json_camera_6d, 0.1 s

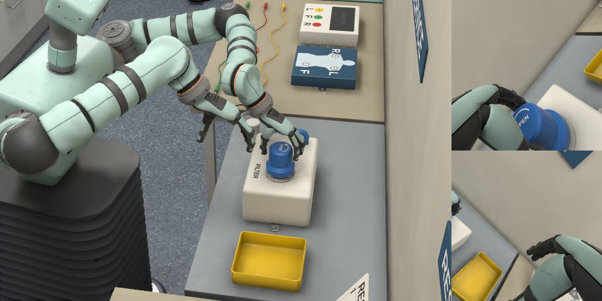R -1 -18 1289, 2 80 60, 97 12 -20, 81, tips 13 -10 103, 18 89 104, 3 90 105. L 127 6 1543, 2 80 60, -96 -15 23, 62, tips 13 -2 105, 18 -77 105, 4 -76 105. Base. Camera 1091, -2 -80 -60
{"right": {"position": [-0.001, -0.018, 1.289], "rotation": [0.236, -0.585, 0.776, 0.972, 0.125, -0.202], "gripper": 0.081, "thumb": [0.013, -0.010, 0.103], "index": [0.018, 0.089, 0.104], "middle": [0.003, 0.090, 0.105]}, "left": {"position": [0.127, 0.006, 1.543], "rotation": [-0.270, 0.587, -0.763, -0.962, -0.147, 0.228], "gripper": 0.062, "thumb": [0.013, -0.002, 0.105], "index": [0.018, -0.077, 0.105], "middle": [0.004, -0.076, 0.105]}, "base": [0.000, 0.000, 0.000]}

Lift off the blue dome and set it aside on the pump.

{"right": {"position": [-0.001, -0.018, 1.289], "rotation": [0.236, -0.584, 0.777, 0.971, 0.125, -0.202], "gripper": 0.081, "thumb": [0.013, -0.010, 0.103], "index": [0.018, 0.089, 0.104], "middle": [0.003, 0.090, 0.105]}, "left": {"position": [0.127, 0.006, 1.543], "rotation": [-0.678, 0.450, -0.581, -0.735, -0.401, 0.547], "gripper": 0.062, "thumb": [0.012, -0.002, 0.104], "index": [0.018, -0.077, 0.105], "middle": [0.004, -0.076, 0.105]}, "base": [0.000, 0.000, 0.000]}
